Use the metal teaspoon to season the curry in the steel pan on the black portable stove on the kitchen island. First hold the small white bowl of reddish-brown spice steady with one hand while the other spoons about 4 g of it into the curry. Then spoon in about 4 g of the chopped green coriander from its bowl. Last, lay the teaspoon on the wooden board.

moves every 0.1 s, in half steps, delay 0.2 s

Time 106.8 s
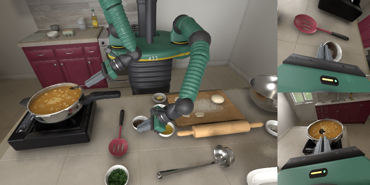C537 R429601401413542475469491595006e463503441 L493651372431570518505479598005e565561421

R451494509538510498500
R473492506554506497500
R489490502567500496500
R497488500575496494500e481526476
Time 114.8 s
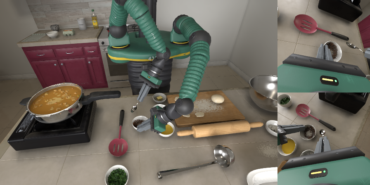C537 R493635409449581470434486573005e484513436 L493651372431570518505479598004e565561421

R437524562484546533500
R438528556483544532500
R439530552481542530500
R444532548484538528500
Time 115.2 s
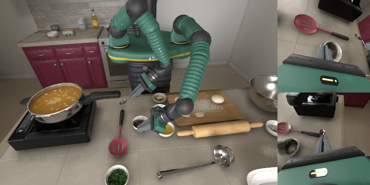C537 R480640422423561483466484593005e496526432 L493651372431570518505479598004e565561421

R458534538489530521500
R472534525492520512500
R485530513
R494524505500502500500
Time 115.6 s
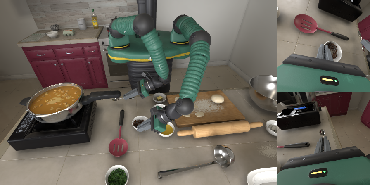C537 R469648431410544499494491599005e503543428 L493651372431570518505479598004e565561421

R499518501
R500510500
R501504501
R500500503500500500511
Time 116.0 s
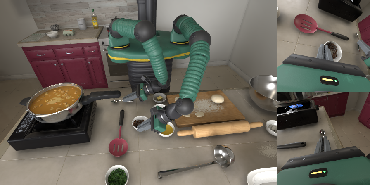C537 R468653431410543500496491600005e504549427 L493651372431570518505479598004e565561421

hold
hold
hold
hold
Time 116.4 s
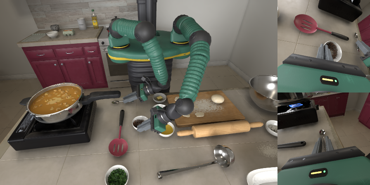C537 R468654432410543500496491600016e504550427 L493651372431570518505479598004e565561421

hold
hold
hold
hold
